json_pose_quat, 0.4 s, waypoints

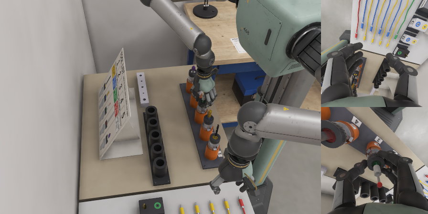R 264 -71 998, -5 6 -100, -50 86 8, 35, tips 0 -24 144, 23 16 145, 0 29 147, -23 16 145. L 417 385 1136, -1 0 -100, 100 0 -1, 56, tips 0 38 145, 23 -36 146, 0 -36 147, -23 -36 146. Base. Camera 760 699 1951, -24 -62 -74, -94 35 1
{"right": {"position": [0.264, -0.071, 0.998], "rotation": [0.014, 0.258, -0.965, -0.037], "gripper": 0.035, "thumb": [0.000, -0.024, 0.144], "index": [0.023, 0.016, 0.145], "middle": [0.000, 0.029, 0.147], "ring": [-0.023, 0.016, 0.145]}, "left": {"position": [0.417, 0.385, 1.136], "rotation": [0.001, -0.706, -0.709, 0.003], "gripper": 0.056, "thumb": [0.000, 0.038, 0.145], "index": [0.023, -0.036, 0.146], "middle": [0.000, -0.036, 0.147], "ring": [-0.023, -0.036, 0.146]}, "base": [0.000, 0.000, 0.000]}

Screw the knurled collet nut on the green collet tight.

{"right": {"position": [0.263, -0.070, 0.999], "rotation": [0.015, 0.162, -0.986, -0.039], "gripper": 0.020, "thumb": [0.000, -0.004, 0.136], "index": [0.023, 0.010, 0.142], "middle": [0.000, 0.011, 0.142], "ring": [-0.023, 0.009, 0.143]}, "left": {"position": [0.417, 0.385, 1.135], "ring": [-0.023, -0.037, 0.146]}}
